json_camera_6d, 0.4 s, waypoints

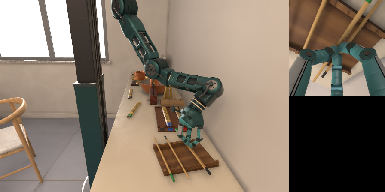R 180 191 627, -1 94 35, 98 -6 21, 3, tips 0 -4 150, 11 6 154, -11 6 154. Base. Camera 460, 1 -94 -35
{"arm": {"position": [0.180, 0.191, 0.627], "rotation": [-0.221, -0.348, 0.911, 0.975, -0.065, 0.212], "gripper": 0.003, "thumb": [0.000, -0.004, 0.150], "index": [0.011, 0.006, 0.154], "middle": [-0.011, 0.006, 0.154]}, "base": [0.000, 0.000, 0.000]}

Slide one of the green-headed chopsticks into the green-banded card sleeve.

{"arm": {"position": [0.179, 0.191, 0.627], "rotation": [-0.221, -0.348, 0.911, 0.975, -0.066, 0.211], "gripper": 0.000, "thumb": [0.000, 0.010, 0.142], "index": [0.001, 0.000, 0.148], "middle": [-0.004, 0.002, 0.150]}, "base": [-0.066, -0.003, 0.092]}
